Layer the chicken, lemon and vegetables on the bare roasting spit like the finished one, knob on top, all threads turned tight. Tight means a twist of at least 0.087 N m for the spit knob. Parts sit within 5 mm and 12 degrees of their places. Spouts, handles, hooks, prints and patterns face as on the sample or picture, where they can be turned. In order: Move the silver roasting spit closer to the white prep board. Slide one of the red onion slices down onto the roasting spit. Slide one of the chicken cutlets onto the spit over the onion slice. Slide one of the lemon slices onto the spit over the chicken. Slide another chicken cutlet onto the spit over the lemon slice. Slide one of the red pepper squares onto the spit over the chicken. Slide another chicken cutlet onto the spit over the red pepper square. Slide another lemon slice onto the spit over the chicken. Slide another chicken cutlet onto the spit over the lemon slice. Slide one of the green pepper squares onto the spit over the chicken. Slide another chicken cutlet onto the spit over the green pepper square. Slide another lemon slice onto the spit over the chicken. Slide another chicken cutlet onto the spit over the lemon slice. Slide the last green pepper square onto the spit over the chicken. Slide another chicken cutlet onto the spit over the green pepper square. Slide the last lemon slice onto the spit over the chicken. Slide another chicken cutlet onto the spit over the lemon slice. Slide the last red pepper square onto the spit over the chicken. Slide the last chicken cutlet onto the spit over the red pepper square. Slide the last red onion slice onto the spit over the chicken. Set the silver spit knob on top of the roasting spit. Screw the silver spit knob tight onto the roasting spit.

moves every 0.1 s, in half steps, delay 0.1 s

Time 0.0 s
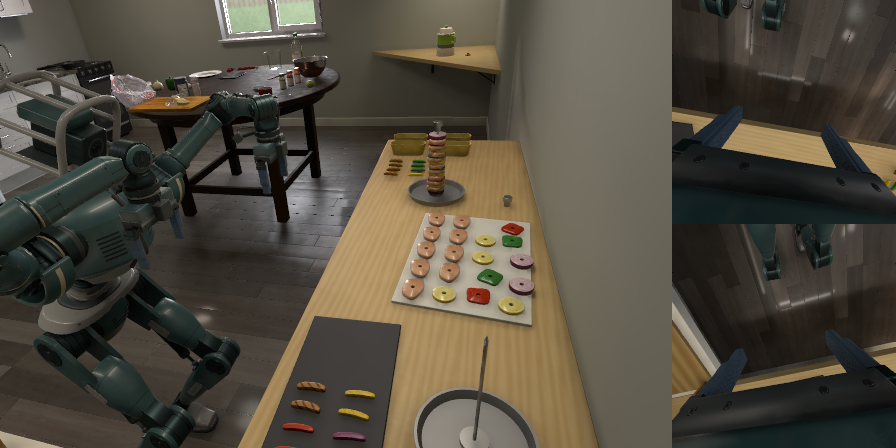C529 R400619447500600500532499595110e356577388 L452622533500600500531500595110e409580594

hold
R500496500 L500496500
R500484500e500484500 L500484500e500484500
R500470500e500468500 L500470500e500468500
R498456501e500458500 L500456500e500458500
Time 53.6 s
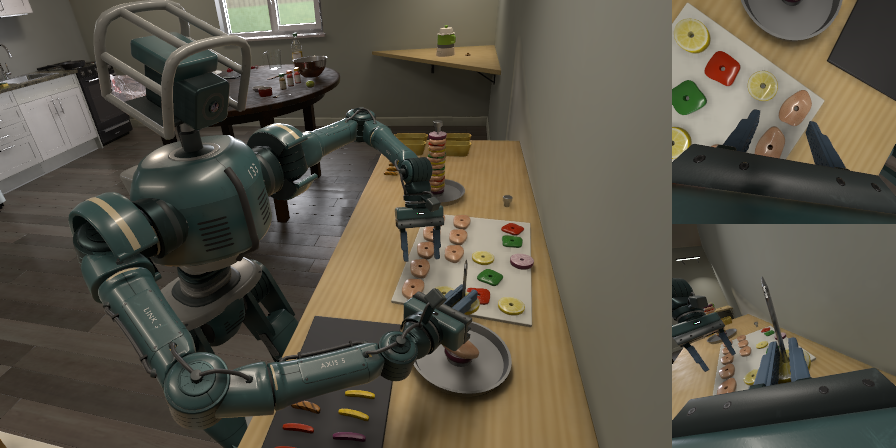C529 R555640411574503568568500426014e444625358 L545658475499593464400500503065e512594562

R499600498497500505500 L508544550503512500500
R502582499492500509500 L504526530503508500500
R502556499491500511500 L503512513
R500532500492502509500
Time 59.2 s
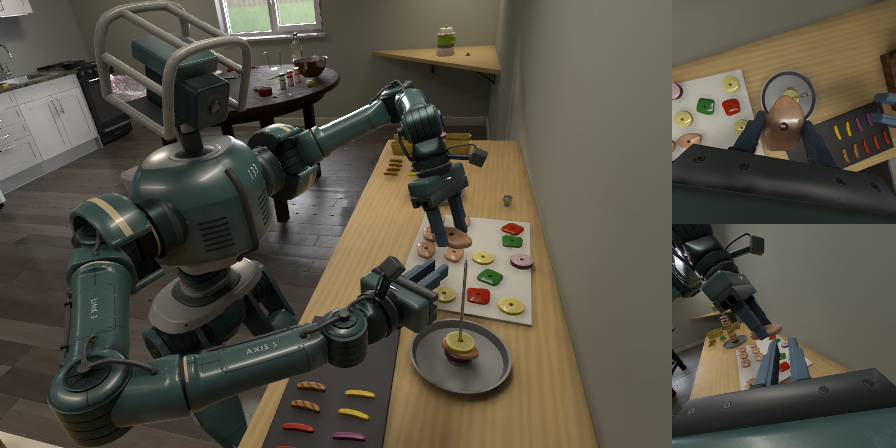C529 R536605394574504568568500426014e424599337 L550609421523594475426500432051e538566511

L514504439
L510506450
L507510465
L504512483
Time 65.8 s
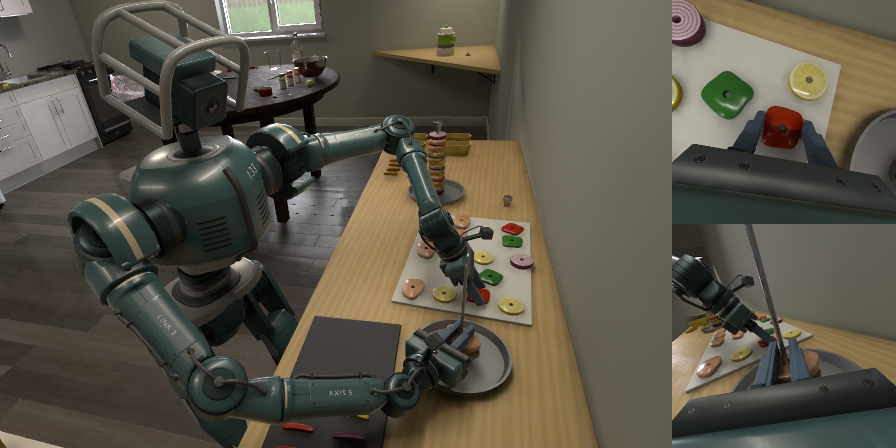C529 R556657412573501568568499427014e445634367 L577672454549586485470500405051e538593528

hold
R500520497 L503480497
R496496495 L499456493500502503496
R488464489 L486432480501510502509e495470509
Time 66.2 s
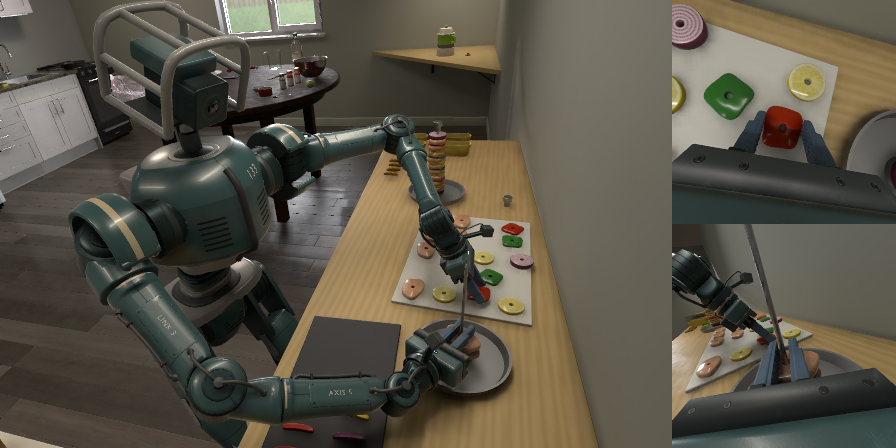C529 R556657411574503568568500426014e444633365 L577667454548587485470500405050e538591530

R478426480 L472418466500518500500e497466505
R468410472 L464412460500520500497e499470498
R465408467 L463414456500522500509e499466496
R463410468 L461416454500522500500
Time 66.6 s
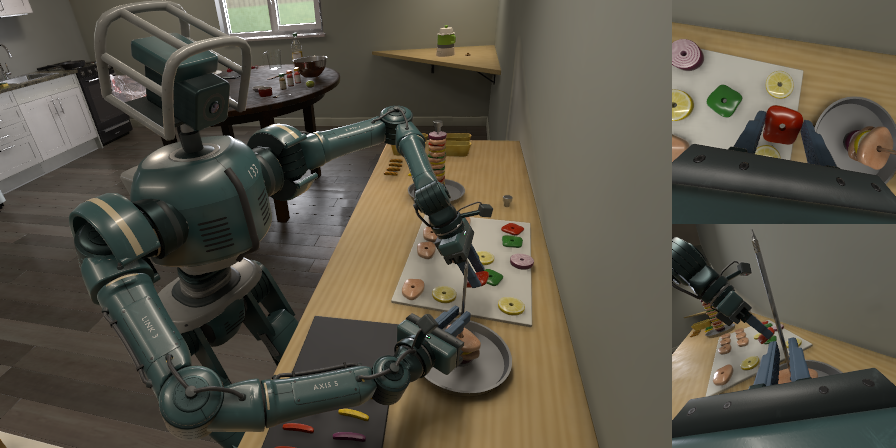C529 R551641407574503567567500426014e440627355 L571651446545587479458500409049e537586530

R462408467 L459414454500524500497
R462406467500498500500 L459414454500524500509
R465408467 L457416452500522500500
R467416470e469432469 L457420452500522500497
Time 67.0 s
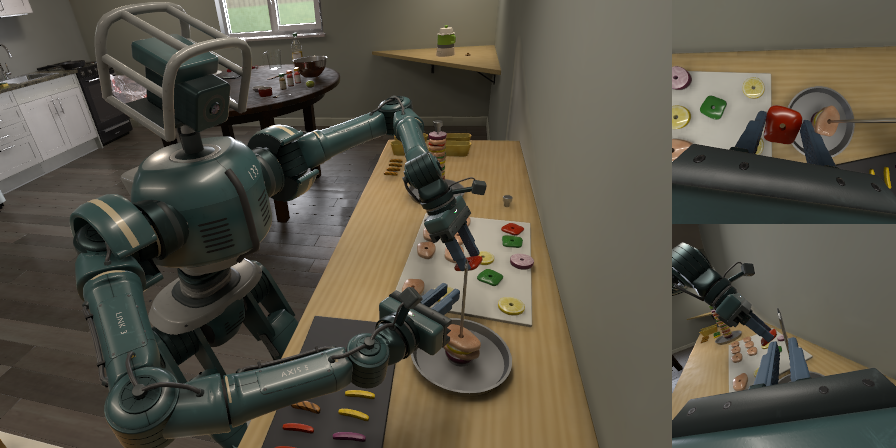C529 R542618399574503567567500426014e430610342 L561630435541586470441500419049e537577526

R468422472 L459420451500522500500
R476444481 L460424453500522500500
R487468487 L462434458500518500500
R495486494 L474454469500514500500
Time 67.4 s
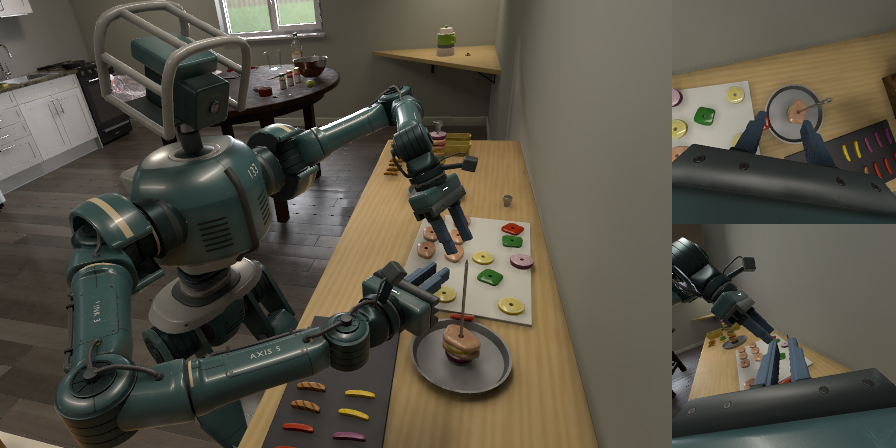C529 R536605394574503568568500426014e424600338 L552613424536586464429500430046e538570519

R499496498 L485472482500508500500
R501500502498500501500 L492488491500504500500
hold
hold
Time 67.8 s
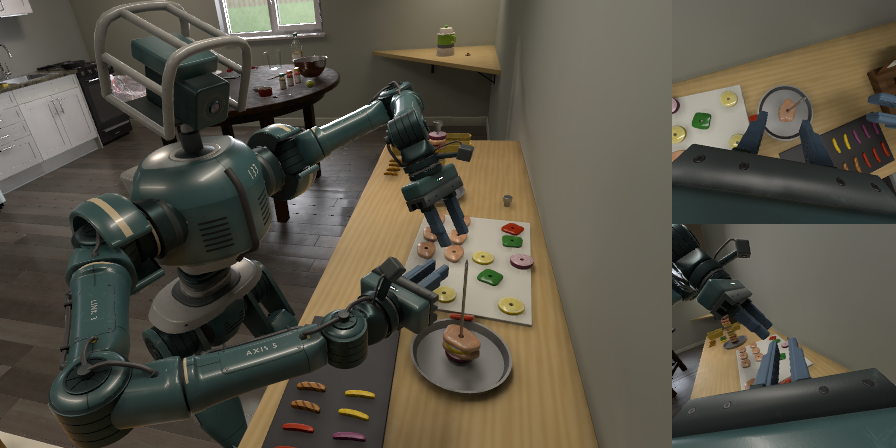C529 R536605394574504568568500426014e424599337 L550609422534586463426500433046e538568516

R500500500 L500502500500502500522
L503512503499508498500
L508526506495514497500
L513542513492524496500
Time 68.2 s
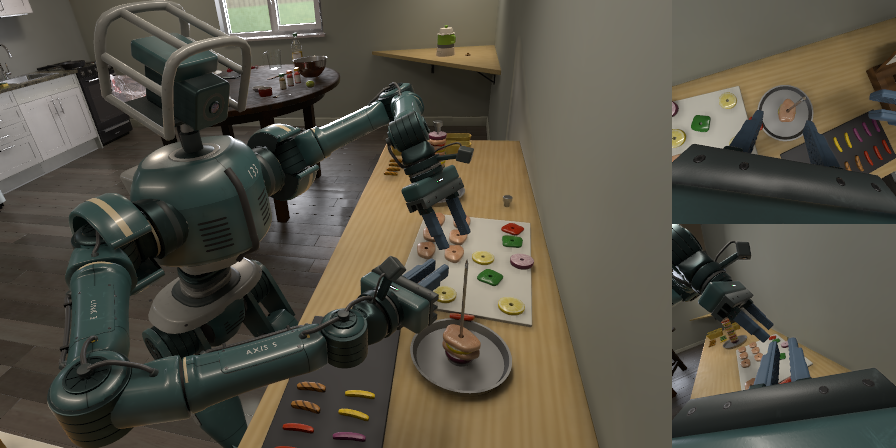C529 R536605394574504568568500426014e424599337 L551611422533586461423500436061e538569517

L516552516491530495500
L516556516491532495500
L513556515491534495500
L513556515488534495500
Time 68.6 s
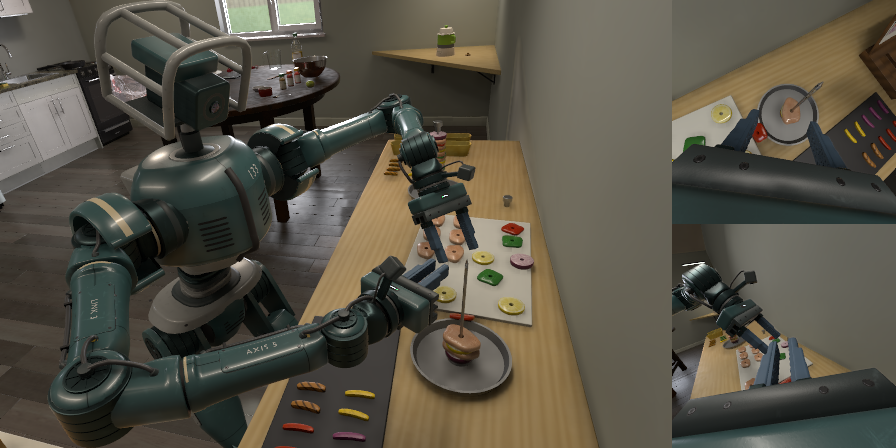C529 R536605394574504568568500426014e424599337 L554624426525581447410500457068e537580530

L514556517488534495500
L513556515489532496500
L512556514489532499500
L512558514489534499500
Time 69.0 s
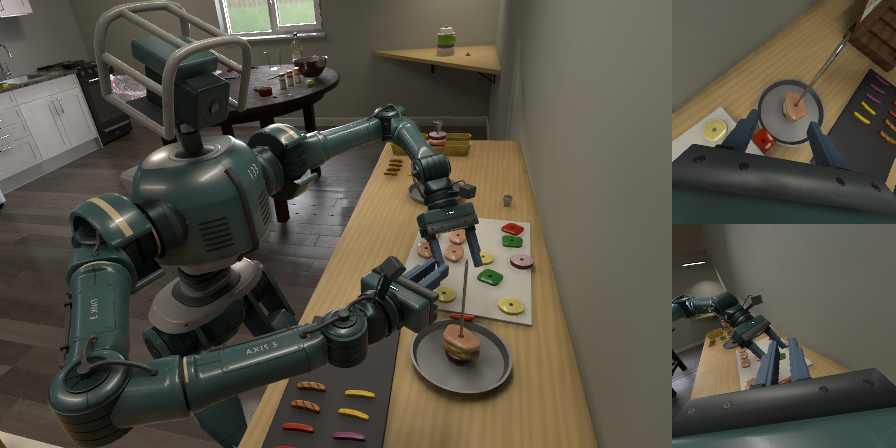C529 R536605394574504568568500426014e424599337 L557634429514576437402500478068e534586536

L513556515489534499500
L511556517489534499500
L511558517489534499500
L510558515487534500500
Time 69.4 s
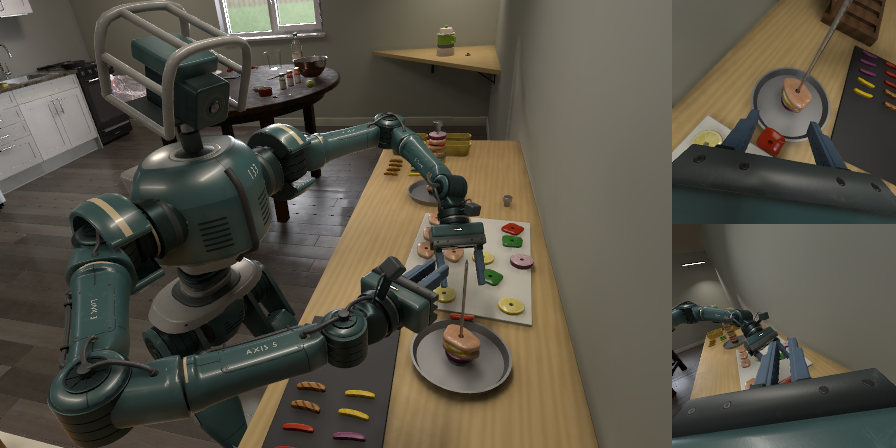C529 R536605394574504568568500426014e424599337 L560649433495569428400499506068e533594539

L507556515487534500500e505528488
L507552515488532502500e509526479
L505546512490530501500
L504534507493522501500
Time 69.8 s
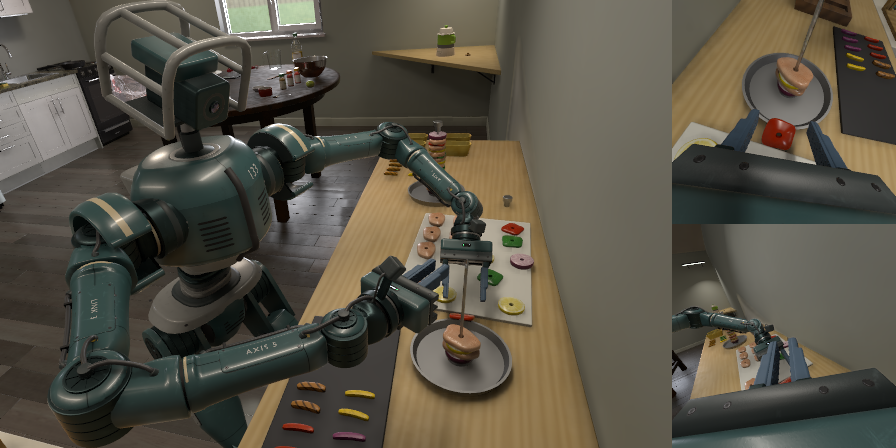C529 R536605394574504567568500426014e424599337 L561660436477563426404500529068e534600535

L502520506496512501500
L501508504497506500500
hold
hold
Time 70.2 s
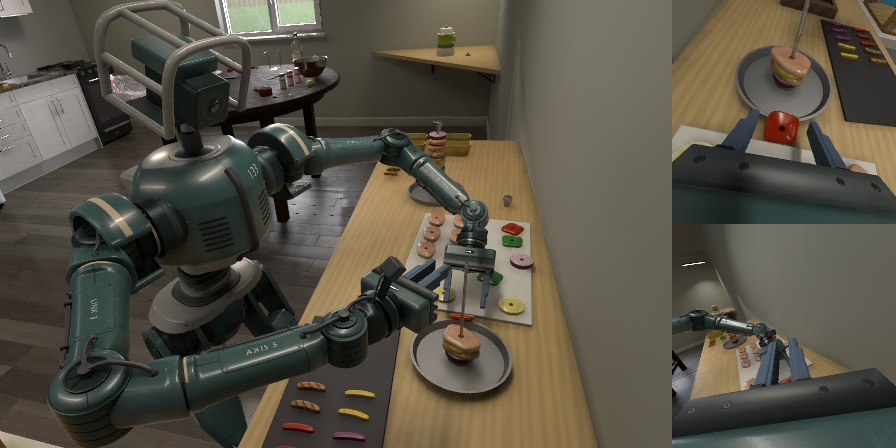C529 R536605394574504568568500426014e424599337 L561663437472561426406500535068e535602534

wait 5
L499498498
hold
hold
hold
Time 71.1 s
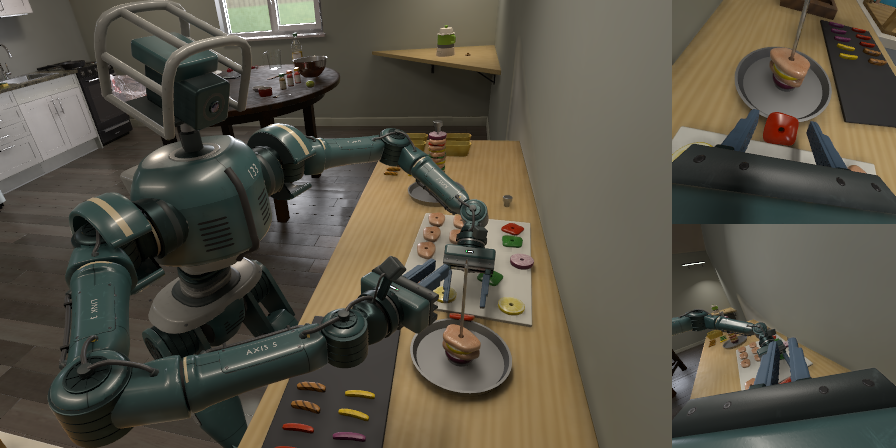C529 R536605394574504568568500426014e424599337 L561663437472561426406500535068e535602534

L496522495500506500497
L489542491500510500500
L492544491500508500497
L496532495
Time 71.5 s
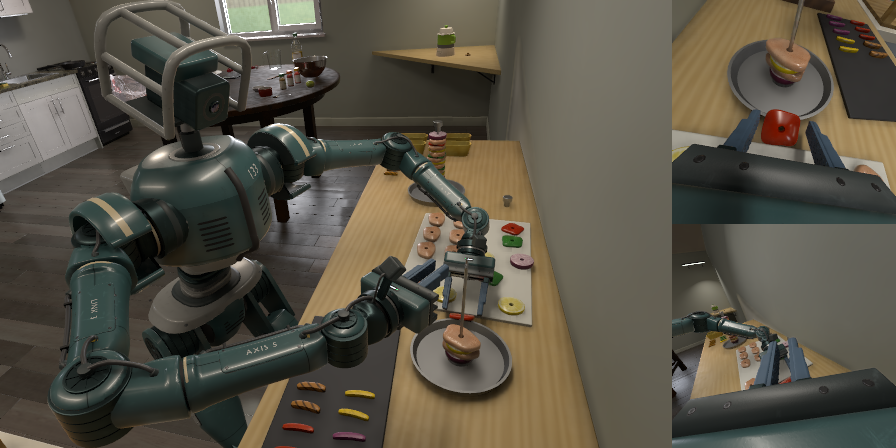C529 R536605394574504568568500426014e424599337 L560668436469561427408500540062e536605531

L500518500500500500497
hold
L500500500500500500497
hold
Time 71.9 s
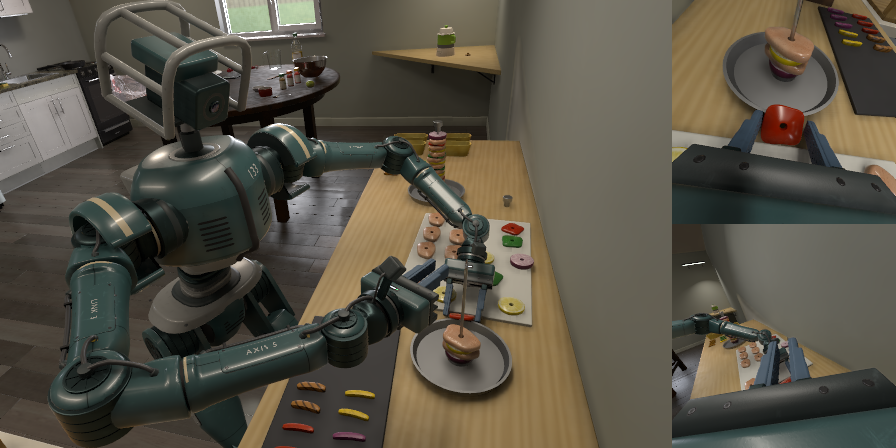C529 R536605394574504568568500426014e424599337 L560671435468561428408500540056e536607529

L500500500
hold
L500500500500500500497
L500500500500500500496
hold
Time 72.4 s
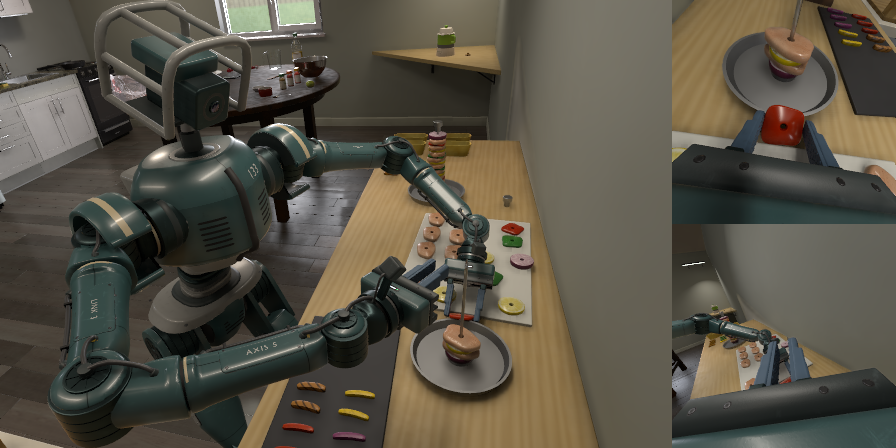C529 R536605394574504568568500426014e424599337 L560671435468561428408500540053e536607529

hold
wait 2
L500476500
L499448498502500499500
L496422493510508494500
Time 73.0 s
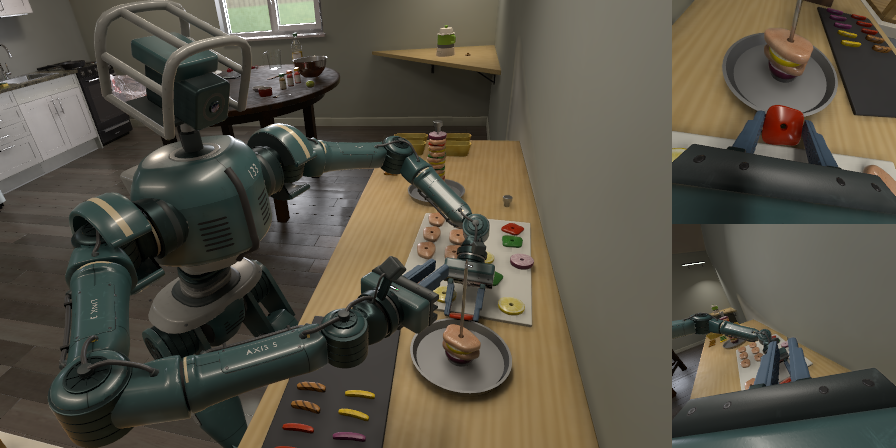C529 R536605394574504568568500426014e424599337 L560670435468561428408500540052e536606530

L493408485519518492500e514446483
L490402479524522488500
L492400478524522485500
L492402478524522485500
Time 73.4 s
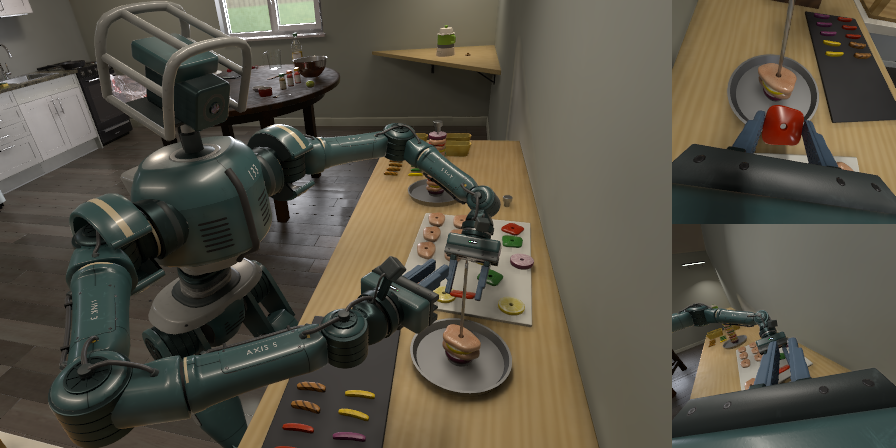C529 R536605394574504568568500426014e424599337 L558648432465573441414500551052e539593525

L492402478521522485500
L492402475520522483500
L494404477520520483500
L494408477520520483500e501438436
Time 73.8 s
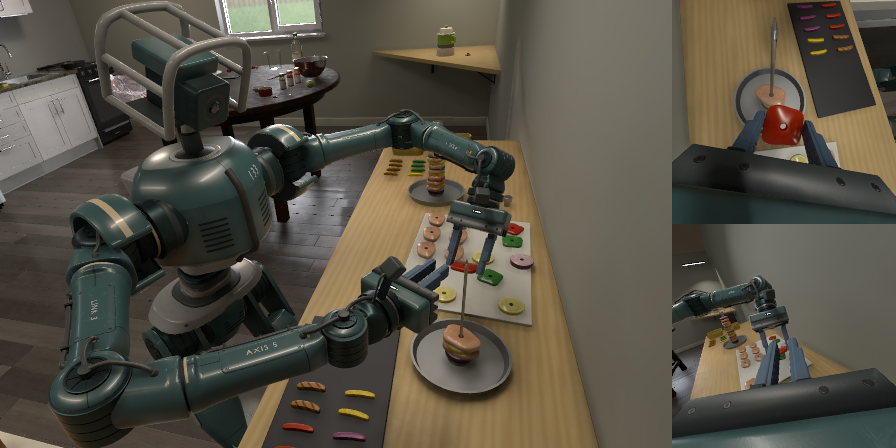C529 R536605394574504568568500426014e424599337 L557626427467585460424501565052e542582514

L494416477518518485500
L496440483511514488500
L498464488506508492500
L499484496
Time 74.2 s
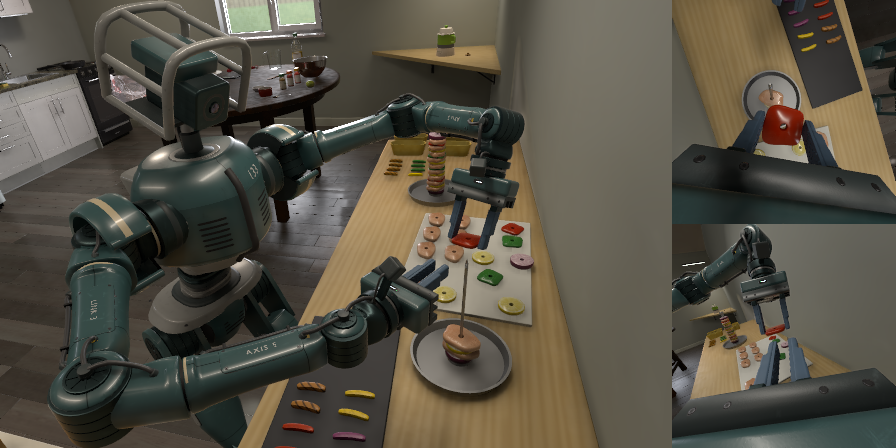C529 R536605394574504568568500426014e424599337 L556611422472592473432500573052e541572503

L499494498
hold
hold
hold
hold
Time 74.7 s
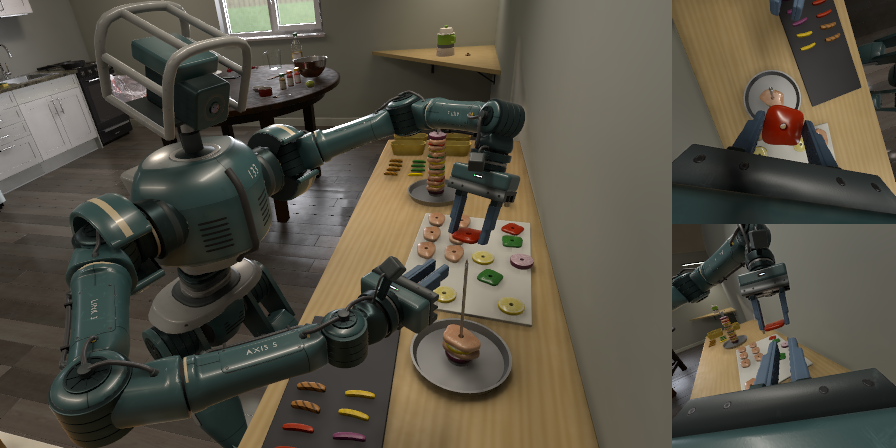C529 R536605394574504568568500426014e424599337 L556609422472593474432500573052e541572503

hold
L496502483
L489502465
L483502449
L483504446
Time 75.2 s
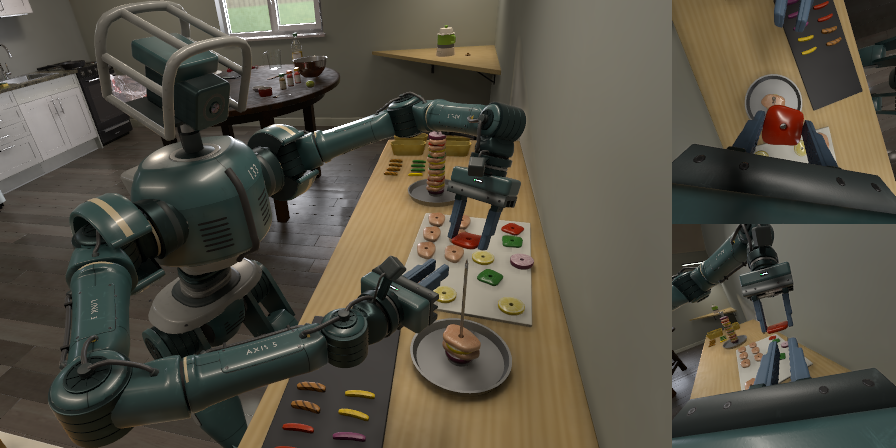C529 R536605394574504567568500426014e424599337 L554610415472593475432500573052e541572497

L485508458
L490510472
L497512487
L499514496
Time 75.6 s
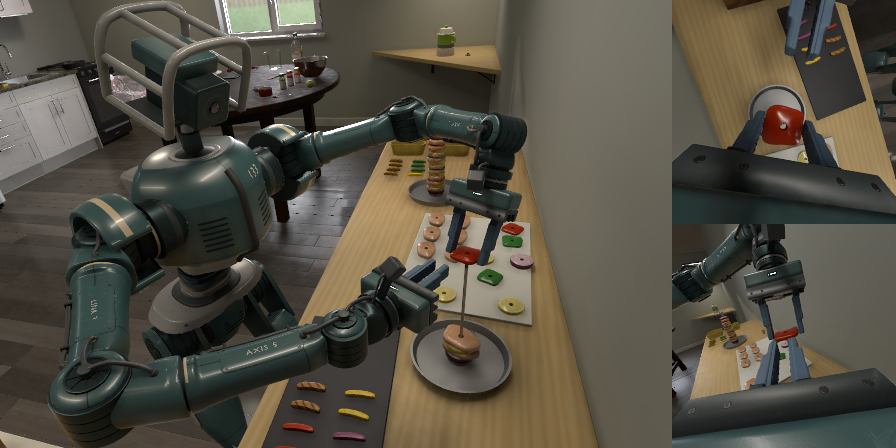C529 R536605394574504568568500426014e424599337 L552612409472593475432500573052e540572492

hold
hold
hold
L500502500500502500512
hold
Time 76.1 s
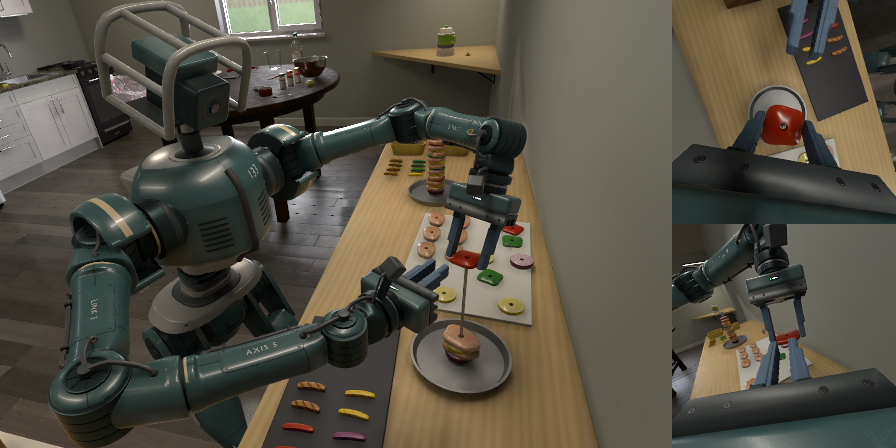C529 R536605394574504568568500426014e424599337 L552613409472593474432500573052e541573492

L500502500500500500500
L500498500
L501480502
R503500503 L505464503
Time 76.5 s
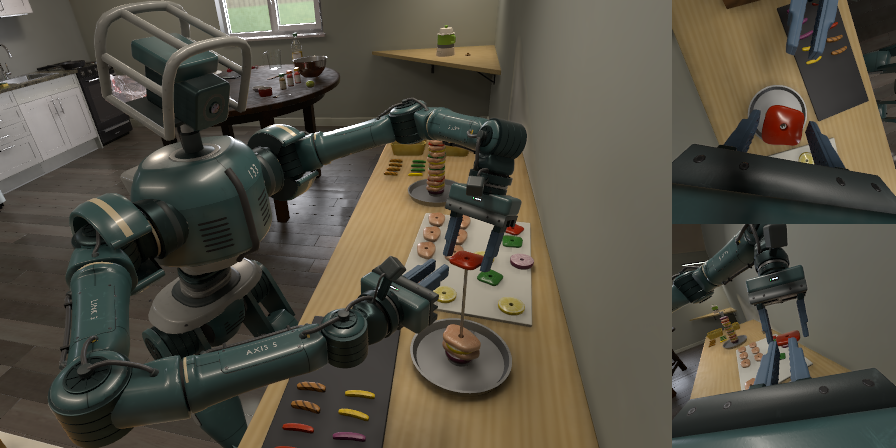C529 R536605394574504568568500426014e424599337 L552613409472593475433500574064e541573492

R516498516 L520470517500496500500
R534498531 L534490534500494500500e501492523
R557498549 L539516553500490500500
R567498558 L530538564500488500500
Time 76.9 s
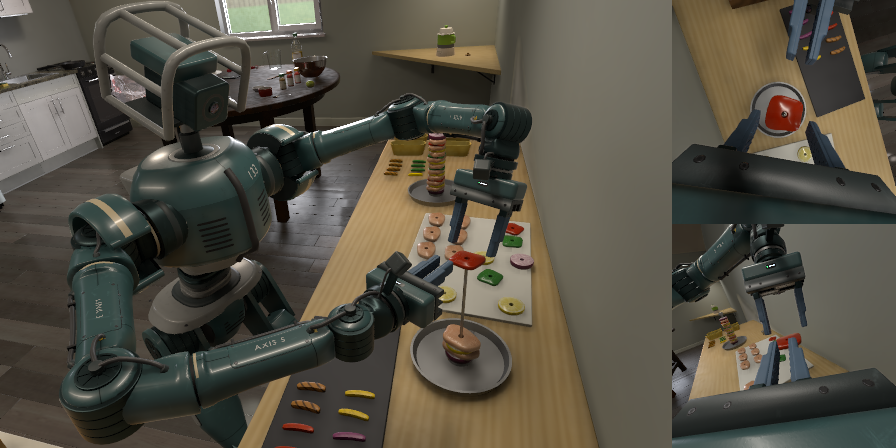C529 R540604397574504568568500426014e428599339 L556608412473593474431500572064e540571494

R564500558 L507560570502488499500
R555508550 L483572567502486499500
R537520534 L469580565502486499500
R520532517 L467580564502486499500
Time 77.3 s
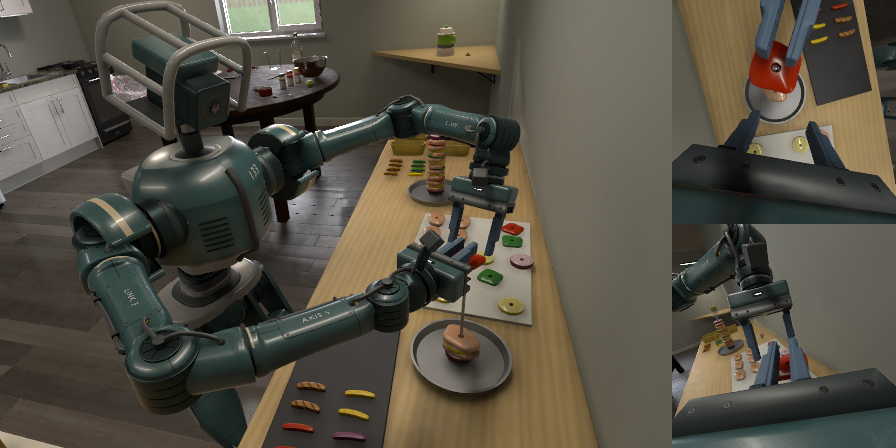C529 R555605410573504568568500427014e444601349 L556622428477593472423500564064e541578515

R507544505 L466580565501486502500
R501554502 L466580565501486502500e479526575
R500580500 L467580564502486499500
R502602499 L469580563502486499500
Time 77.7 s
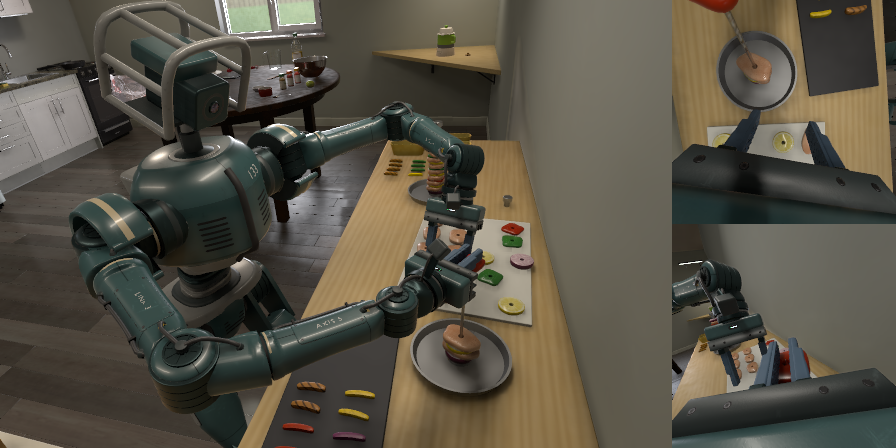C529 R556612412574503568568499426014e445606351 L549637441480593470417500556064e538583528

R502616499501500502500e495572525 L469582563501486502500
R502618499 L469580563501486502500
R502618499 L471574558502486499500
R502614499 L474568553502488499500
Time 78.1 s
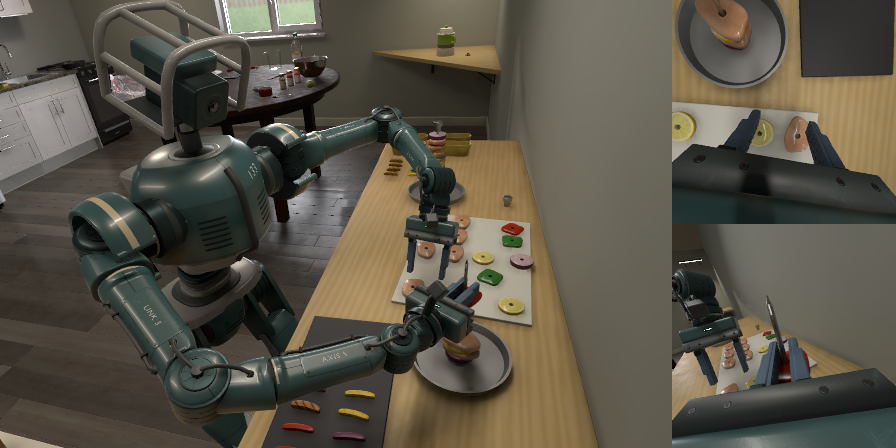C529 R556635412573502568568500427014e444624358 L541657456484594469411500546064e529591545

R502598499498502501500 L482550541501492502500
R502580499 L491532526501494502500
R502560499 L496514511
R502546499 L498504501
